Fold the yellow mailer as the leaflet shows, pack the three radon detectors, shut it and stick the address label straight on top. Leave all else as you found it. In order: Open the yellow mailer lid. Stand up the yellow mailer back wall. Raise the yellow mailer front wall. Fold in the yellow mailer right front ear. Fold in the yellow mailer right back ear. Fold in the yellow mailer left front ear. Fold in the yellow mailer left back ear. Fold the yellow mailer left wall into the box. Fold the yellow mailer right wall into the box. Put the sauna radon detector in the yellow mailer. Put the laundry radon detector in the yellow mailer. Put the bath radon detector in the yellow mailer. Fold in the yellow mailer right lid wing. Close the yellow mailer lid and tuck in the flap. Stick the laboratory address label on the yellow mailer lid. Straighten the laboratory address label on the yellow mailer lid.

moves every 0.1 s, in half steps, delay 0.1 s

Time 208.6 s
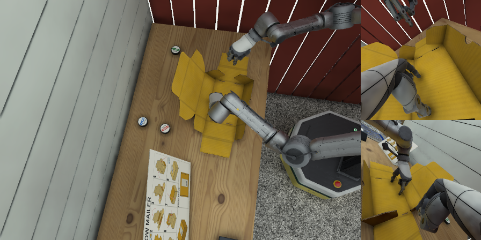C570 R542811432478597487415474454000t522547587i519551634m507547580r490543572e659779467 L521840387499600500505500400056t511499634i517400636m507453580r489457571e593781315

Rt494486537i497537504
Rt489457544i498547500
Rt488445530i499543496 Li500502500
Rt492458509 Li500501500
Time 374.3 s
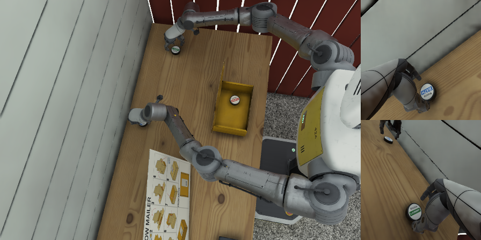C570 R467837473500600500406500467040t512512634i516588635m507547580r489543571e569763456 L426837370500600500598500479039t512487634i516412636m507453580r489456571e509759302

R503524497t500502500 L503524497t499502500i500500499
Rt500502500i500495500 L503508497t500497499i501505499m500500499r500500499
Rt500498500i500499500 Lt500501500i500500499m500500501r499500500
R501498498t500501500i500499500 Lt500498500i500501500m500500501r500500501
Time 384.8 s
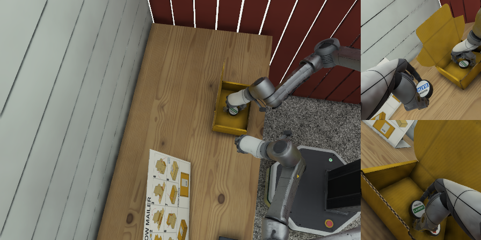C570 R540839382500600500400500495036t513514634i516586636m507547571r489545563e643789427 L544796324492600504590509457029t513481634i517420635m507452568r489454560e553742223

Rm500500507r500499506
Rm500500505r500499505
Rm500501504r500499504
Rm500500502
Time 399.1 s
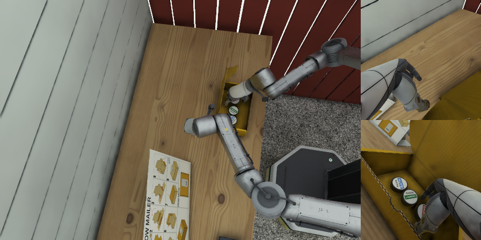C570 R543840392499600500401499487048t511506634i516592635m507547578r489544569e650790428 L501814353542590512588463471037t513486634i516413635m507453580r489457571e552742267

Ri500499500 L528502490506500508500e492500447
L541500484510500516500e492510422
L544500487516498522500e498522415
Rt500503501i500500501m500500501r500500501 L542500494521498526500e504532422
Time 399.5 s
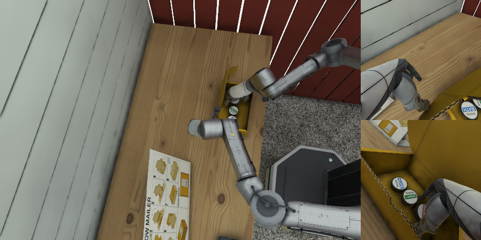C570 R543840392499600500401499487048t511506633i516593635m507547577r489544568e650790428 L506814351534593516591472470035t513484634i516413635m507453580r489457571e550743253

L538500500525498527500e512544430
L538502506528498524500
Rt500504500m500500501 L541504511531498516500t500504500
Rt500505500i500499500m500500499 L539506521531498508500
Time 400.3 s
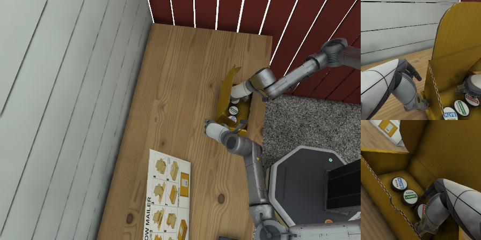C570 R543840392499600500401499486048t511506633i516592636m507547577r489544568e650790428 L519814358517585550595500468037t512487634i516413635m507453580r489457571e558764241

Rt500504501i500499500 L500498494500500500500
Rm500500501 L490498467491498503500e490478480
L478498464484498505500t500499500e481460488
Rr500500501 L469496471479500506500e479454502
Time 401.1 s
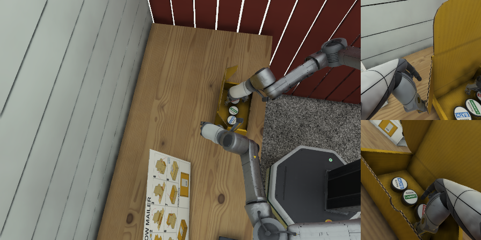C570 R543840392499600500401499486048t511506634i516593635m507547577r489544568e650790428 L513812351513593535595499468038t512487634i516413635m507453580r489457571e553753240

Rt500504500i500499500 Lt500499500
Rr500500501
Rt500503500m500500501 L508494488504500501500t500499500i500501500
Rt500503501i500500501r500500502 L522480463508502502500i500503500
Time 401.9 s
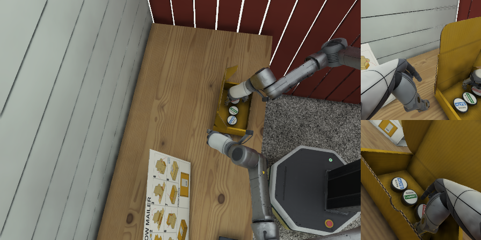C570 R543840392499600500401499486047t511506634i516592636m507547578r489544569e650790428 L522802338509589544594508466035t513485634i516416635m507453580r489457571e558754220

Rm500500499r500500499 L549414497496500518500t501497500i500504500e492468485
Ri500498500 L549408511493498521500t501497500e482462509
Ri500498500m500500498 L544406518493498523500i500504500e477456526
Rt500504501i500499500r500500499 L540406527493498523500t501497500
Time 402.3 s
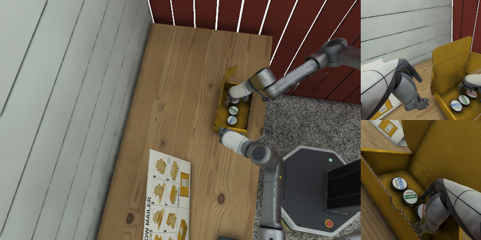C570 R543840392499600500401499486048t511506633i516592635m507547577r489544568e650790428 L532781339493591541592522467028t513481634i517420636m507453580r489457571e555747220

L525414546493498523500t501497500i500503500
Rm500500501 L505426564493496523500t501496500
Rt500503500r500500501 L485440579493496523500i500503500e475458599
Rt500504500 L472452588493496521500t501496500e481462599
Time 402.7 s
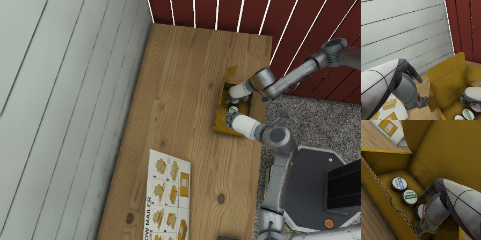C570 R543840392499600500401499486048t511506634i516592635m507547577r489544568e650790428 L532768350479591537588534468023t514478634i517422636m507453580r489457571e550739236

L465460590495496522500i499503500e489470599
L464464587498496520500t499500500e495474593
L468480574498496518500t500499500i500504499m500500498r500500498
Ri500500501m500500501 L477504551498498512500i500501500m500499500r500500499
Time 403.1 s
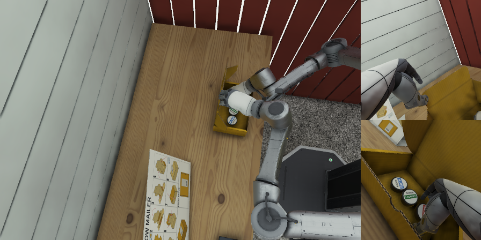C570 R543840392499600500401499486048t511506633i516592635m507547577r489544569e650790428 L524760367466588533584544469020t514476634i516425635m507453580r489457571e548733255

Rt500503500r500500501 L487518527499498508500t500498500i500503500m500500499
Li500502500m500500499r500500499
Rt500504501i500499500 L497506501i500499500m500500501r500500501
Rt500505501r500500499 Li500498500
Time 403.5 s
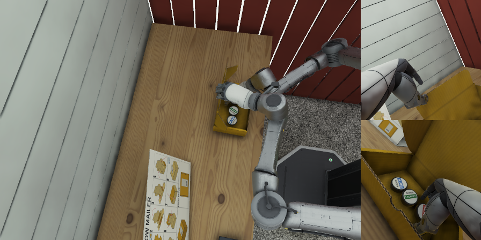C570 R543840392498600500401498486048t511506633i516592636m507547578r489544570e650790428 L522762371462587532583547470018t515474634i517427635m507453579r489457570e549735259

Ri500498500m500500499 L500502500
Rm500500498r500500498 L500508500t500498500i499502500
L500520500t500497499i500504499
L500530500t501492499i501510498m500500498r500500498
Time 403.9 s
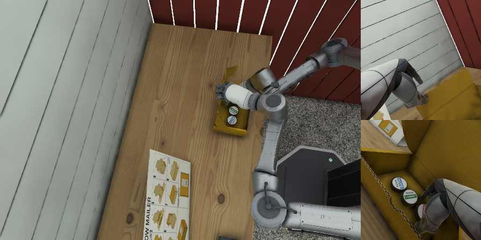C570 R543840392499600500401499487047t511506634i516592636m507547576r489544568e650790428 L522764371462587532583547470016t515472634i516427635m507453580r489457571e549736259

L497532501t500499500i500502500m500501500r500500501
L497532501t500499501i499502501m500500501r500500501e503512499
L499532502t500499501m500500501r500500501
L500526500t500499500i500501500
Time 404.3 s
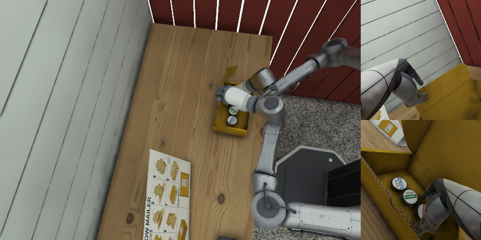C570 R543840392499600500401499487047t511506634i516592636m507547576r489544568e650790428 L522770371462587532583547470011t515469634i516431636m507453580r489457572e550739259

Lt500493499i501508498m500500498r500500498
Lt500499500i500500499m500499500r500500499
Li500498500m500500501r500500501
Lt500500501i500500501r500500501
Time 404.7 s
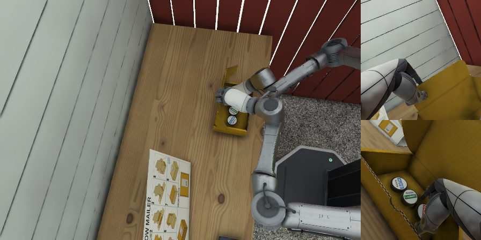C570 R543840392499600500401499486047t511506634i516592636m507547576r489544568e650790428 L522772371462587532583547470007t516467634i517433635m507453580r489457571e550741259

Lt501497501i500502501
Lt501495500i500503500
Lt501494500i500505500
Lt501494500
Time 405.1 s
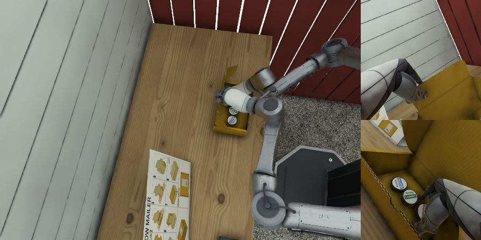C570 R543840392499600500401499486047t511506634i516592636m507547576r489544568e650790428 L522772371462587532583547470001t516462634i517436635m507453581r489457571e550741259

Li501505500
Lt501495500i501505500
L500502500t501495500i501505500
L504504499501500504500t501495498i501505498m500500499
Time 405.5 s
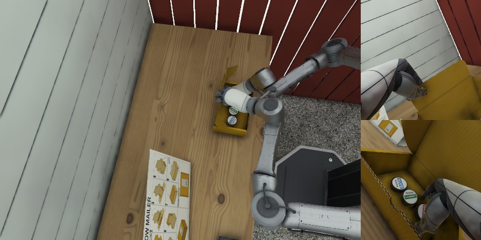C570 R543840392499600500401499486047t511506634i516592636m507547576r489544568e650790428 L522772371462587532583547470000t517458635i518439636m507453581r489457571e550741259

L516506497505500512500t501488495i502513494m500500497r500500497
L523508495507500519500t502480491i503520490m500500496
L527510494509500524500t502480491i503520491r500500497
L530514493510500526500t502481492m500500497r500500497e509530499
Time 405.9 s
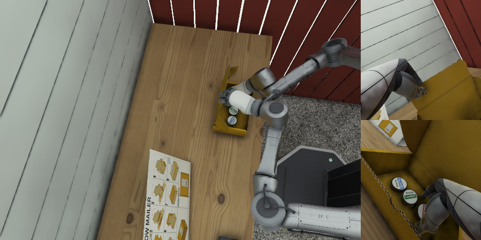C570 R543840392499600500401499487047t511506634i516592636m507547576r489544568e650790428 L526773370452580536576558472000t518455634i520441635m507453577r489457568e551745258

L536520493511500531500t502482492m500500497r500500497
L535530495512500533500t502481493i493521490m500500497r500500497
L527540496512502535500t503480492i492521489m500500497r500499497
R506526500 L513554498510502535500t501491497i494511495m500500499r500500499e517544505
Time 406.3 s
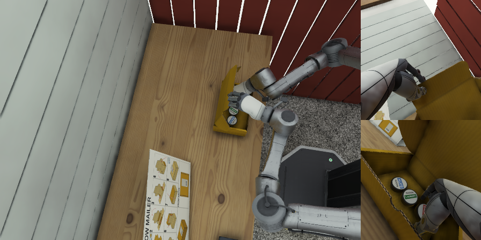C570 R543840392499600500401499486047t511507634i516593636m507547576r489544568e650790428 L532776369435563542561577479000t518452632i523438636m507453573r489456564e554754259

L500570500510502533500t499504501i507504499m500500502r500500502e520544511
L493574502509502526500t498508502i510505499e521542513
L488568505503502516500i506506499e517534512
L483562507501502509500t499504501e513526511
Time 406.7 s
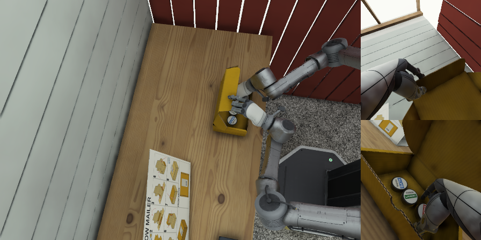C570 R543840392499600500401499486047t511507634i516593636m507547576r489544568e650790428 L532788369424546546544588484000t517457633i532434637m507453574r489456566e558762261

L481554507502502507500t500503500i498506498e512520510
L480548504503500505500t499506501i492501499m500500503r500500502
L479548506501500504500t498509500i487499497m500500504r500500504
L491532503498500499500t499504500i488506497
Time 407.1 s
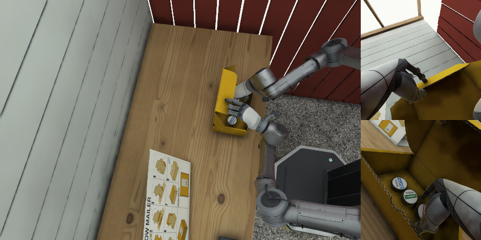C570 R543840392499600500401499487047t511507634i516593636m507547576r489544568e650790428 L529795370422541548540591486007t516464634i526428637m507453577r489456568e561766263

L512502495496500494500t499505500i489506496m500500502
L528478490495500488500i494507497r500500501
L533466490494500486500t499505500i493500497m500500501e488482486
L534462492492500485500r500500501e487478487
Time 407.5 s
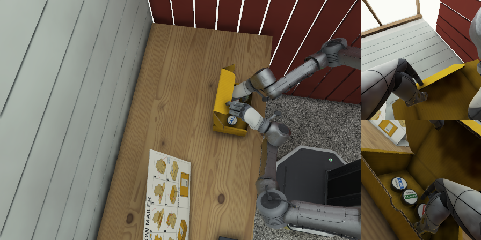C570 R543840392499600500401499487047t511507634i516593636m507547576r489544568e650790428 L533792368425547547545588484010t515469634i517432634m507453579r489456571e560765261

L534458492493500483500t499505500i494495499e488480490
L541458490493498481500i494496499e490486491
L555460486492500479500t499505500i493494500e495490496
L561466488492500480500i497496501e499498502
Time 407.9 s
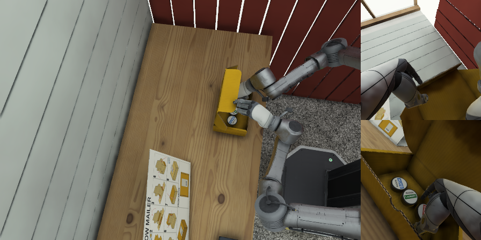C570 R543840392499600500401499487047t511506634i516593636m507547576r489544568e650790428 L543784366432559544557580479019t514474634i516425634m507453580r489456571e558762259

L556474489494500486500i500497501e503502505
L538486491497500491500e502502507
L518496497t500501500i501500500e501502504
hold
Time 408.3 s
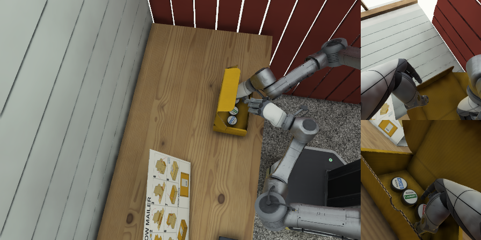C570 R543840392499600500401499487047t511506634i516593636m507547576r489544568e650790428 L551780364437566542562575477023t514477634i516422635m507453580r489456571e558762259

hold
hold
R509490499499500504500
R511454497498500508500i500496500
R512420495495498522500
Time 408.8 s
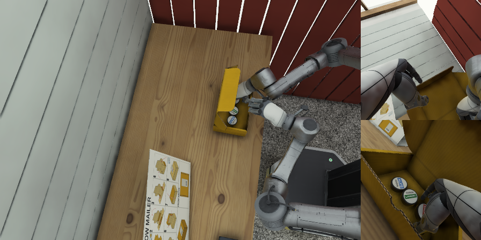C570 R544839392498600500401498486043t512510634i516591636m507547576r489544568e652790429 L551781364437566542563574477023t514477634i516422635m507453580r489456571e558762260

R520410496495496530500t500501500 L502498492499500497500t500501500i500499500
R528414503492494533500t500499500i500501500m500500504r500500504 L493502468497502489500
R537424514490494530500t500502500i500500499 L480506445497504478500t500502500i500498500e486486424
R556450535487500515500t500501500i501497500m500500502r500500502 L469510425497508470500e485476396
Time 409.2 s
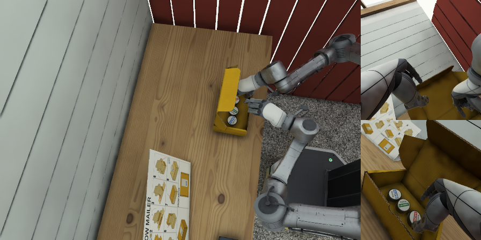C570 R547821392478597494404478484042t512510634i516589636m507547578r489544570e665787434 L550781361441570542566571475024t514478634i516421635m507453580r489456571e557761252

R572474557484506499500t500499500i500499500m500500501r500500501 L467512418496508467500t500502500i500498500e488468387
R569488579480510489500t500501500 L466512418496508467500e494464381
R557490592477510486500t499500500i500498500 L464512421496510465500t500502500i500498500e501456387
R535490601473512485500t500501500i500497500m500500498r500500498 L460518435496510465500e503452400
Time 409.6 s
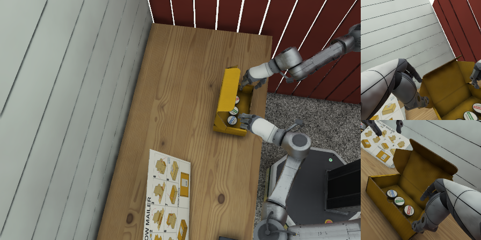C570 R560815405478596484403477491040t512511634i516588635m507547580r489544572e681773444 L544784345462582543579553469027t514480634i516419635m507453580r489456571e555754228

R510488606473512485500i500498500m500501500r501500500 L454522454494510467500
R473480590478508484500t501502500m500500501r500500501 L444528478494510467500
R441472565481502486500i500499500m500500501r500500501 L437534499494512467500
R414466531486494485500t501503500 L429540517494512467500e484454512
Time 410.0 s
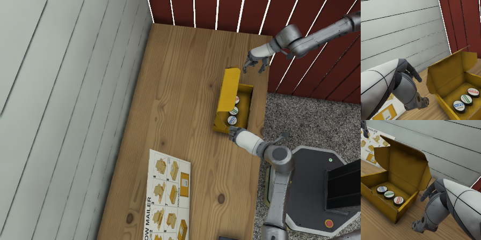C570 R559812424487594468401486501038t512512634i516585635m507547580r489544572e675754453 L534790337487590541587530461029t513481634i516418635m507453580r489456571e555744218

R401466506492490485500i500498500 L424542533493512468500
R397464494494488486500t501503500i500498500 L424544541493512468500
R401466489495488488500 L430544543495512471500
R426474474496490492500t501503500 L454528544496508480500
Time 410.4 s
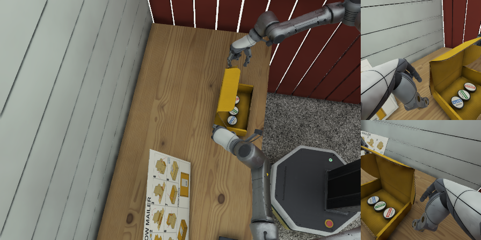C570 R539805426499592460400497494034t513515634i516583635m507547580r489544572e649753452 L520799344513592537587507452029t513481634i516418635m507453580r489456571e550735228

R458486461499494496500t501503500 L482514544497504491500e486476563
R484492470t500501500i500497500m500500499r500500499 L501504530499502497500
Ri500499500m500499500r500500499 L505500512
R501500496t500501500i500498500m500500501
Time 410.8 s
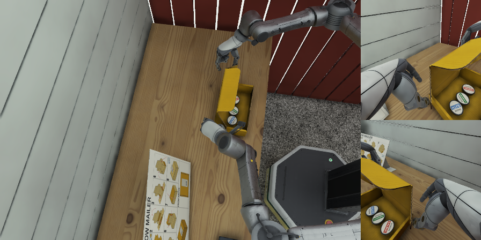C570 R531802421504591460400500490030t513518634i516582635m507547580r489544571e642754450 L516802351521591535586500449029t513481634i516418635m507453580r489456571e548732237

Ri500501500m500500501r500500501
hold
hold
hold
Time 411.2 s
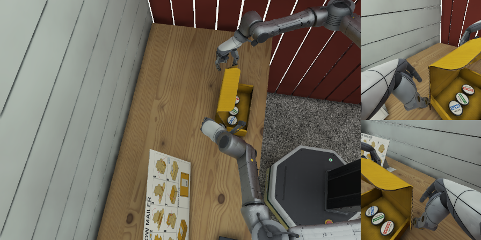C570 R531802421504592460400500491030t513519634i516582635m507547581r489544572e642754450 L516802351521591535586500449029t513481634i516418635m507453580r489456571e548732237

R505498497 L503500497
hold
hold
hold
R508496488501500504500t500502500i500498500 L509496505501500504500t500498500i500501500
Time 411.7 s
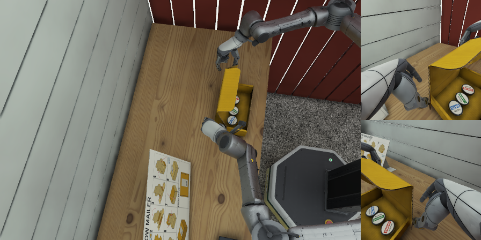C570 R531802420504592460400500491030t513519634i516582635m507547581r489544572e642754450 L516802351521591535586500449029t513481634i516418635m507453580r489456571e548733236

R514492477501500509500t500503500i500497500m500500498r500500498 L519492512501500509500t500496500i500502500m500500498r500500498
R519492466t500501500i500499500m500500499r500500499 L531492521501500509500t500498500i500501500m499500500r500501500
R517498459501500504500 L533498527t500501500m500500501r500500501
R512502456501500504500m500500501r500500501 L529504533501500503500r500500501
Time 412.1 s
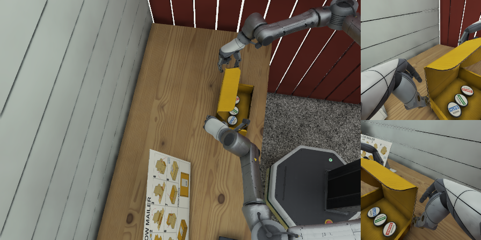C570 R534801416500592461401496491027t514520634i517580635m507547579r489544571e646755451 L520801354516592536586505449026t514479634i516419635m506453579r489457571e549736238

R509506459502500507500i500501500 L528506532503500505500t500502500
R522514469503500516500 L534512517503500516500
R538520479505500525500t500500499i500501500 L544520499505500525500t500501500i500499500
R547526486505500529500t500501500 L547528490507500530500e525578481
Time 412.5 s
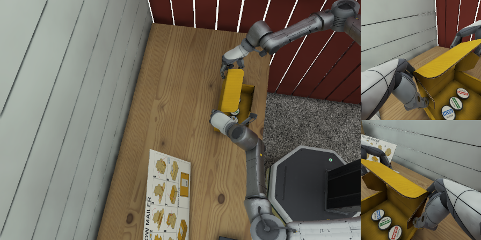C570 R537803409492592463401488490029t513519634i517582635m507547580r489544571e654759451 L526803359509593537585512449029t513481634i516419635m507453580r489456571e551745239

R544532489505500529500t500499500i500502500 L545532489509500530500t500502500i500498500e529578480
R541540490505500529500t500498500 L539540489508500528500t500502500
R536544493505500529500t500498500i500502500 L535544488508500528500t500503500i500498500
R532544498505500529500t500497500i500502500 L530546484507500530500t500503500i500498500
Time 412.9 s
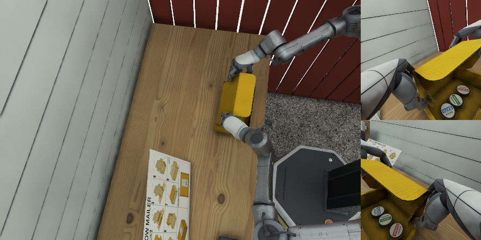C570 R544809407473590466406468489032t513518634i516585635m507547580r489544571e669769447 L533809357490590541581531450032t513483634i516416635m507453580r489456571e557761236

R527542502506500527500t500497500 L524542485506500527500i500498500
R518528504505500516500 L514530488505500516500
R508514501i500498500
Rt500503500i500496500m500500499r500500499 Lt500497500i500504500m500500499r500500499
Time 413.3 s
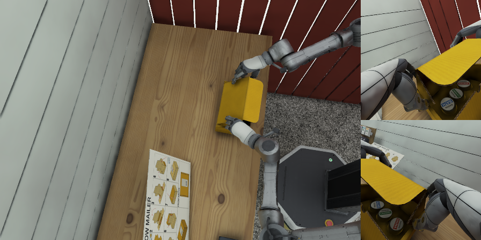C570 R548815408460586469412455488037t513515634i516589635m507547580r489544571e676775442 L537815355476586545575546452037t513485634i516411635m507453580r489456571e563771233

Rm500500498r500500498 Lm500500498r500500498
Rm500500497r500500497 L502498494498500499500t500497500m500500497r500500498
R502502501500500500500m500500497 L499484477497498497500t500499500i500503500m500500499r500500499e487476481
Rt500502500r500500498 L496464459496498492500t499502500i500501500m500500501r500500501e479454466
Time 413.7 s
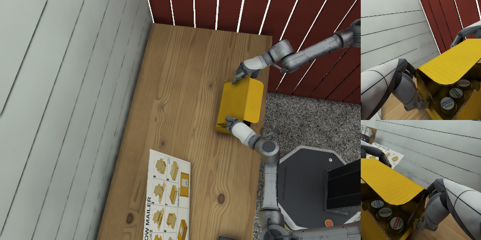C570 R548815407460586469412454488035t513517634i516589636m507547578r489544569e676776442 L537815355477586545575545452033t513483634i516413635m507453578r489456569e562769232

L510438463493496483500t499504500i500498500m500500502r500500502e466430474
L529420482488494473500e458412501
L542418507481492467500e454406533
L544426527479490468500e458412560
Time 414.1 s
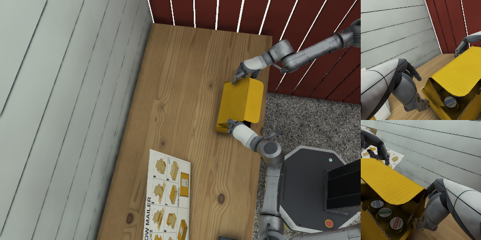C570 R548815408460586469412454488034t513517634i516589636m507547576r489544568e676775442 L540802349488591539582531453037t513486634i516412635m507453580r489456571e555753231

L542454560480490477500e468438599
L536480589481490486500e482462629
L531498607483492493500e497478642
L528502608485492495500i500501500e510484640
